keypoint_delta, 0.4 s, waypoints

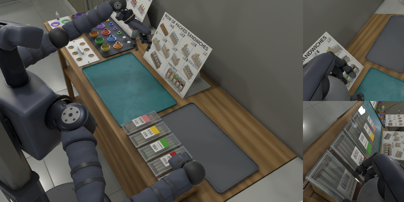R 115 1000 614, 24 96 16, -51 -2 86, 31, tips 13 14 124, 14 76 125, 6 45 63, -10 43 56, -22 42 51. L -40 813 1160, -1 97 -24, -100 1 6, 19, tips 15 -23 124, 15 -71 125, 7 -43 74, -10 -40 66, -21 -39 60. Base. Camera 1111, 0 71 71, 100 0 0

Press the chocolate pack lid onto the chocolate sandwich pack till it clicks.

R506509501489501509503502483t503515499i502488498m500500500r500500500l500500500 L506502501494500500503501499t500500500i500500500m500500500r500500500l500500500 B500500500
